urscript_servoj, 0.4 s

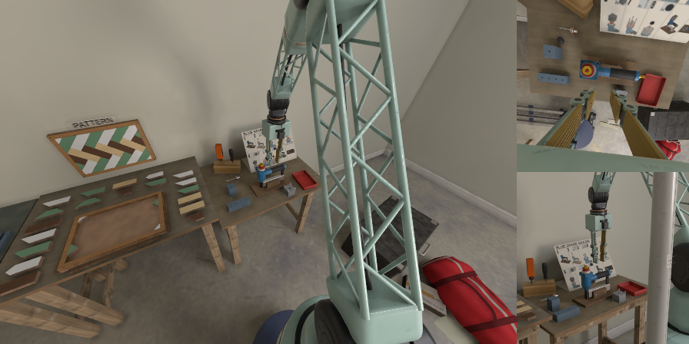R joints 10 38 103 -1 39 -18, 786 -140 265, 0 -1 -100, 14 -99 1, 38. Torso joints 150. Base. Head -18 41. Camera 60 184 867, 72 -23 -66, -30 -95 0
servoj([0.1795, 0.6670, 1.7959, -0.0126, 0.6746, -0.3142])
rq_move(199)
set_torso([0.150])
set_base([0.000, 0.000, 0.0000])
set_head([-0.3097, 0.7190])

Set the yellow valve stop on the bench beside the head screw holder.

servoj([0.1053, 0.7203, 1.7114, 0.0010, 0.7080, -0.2529])
set_head([-0.3110, 0.7186])
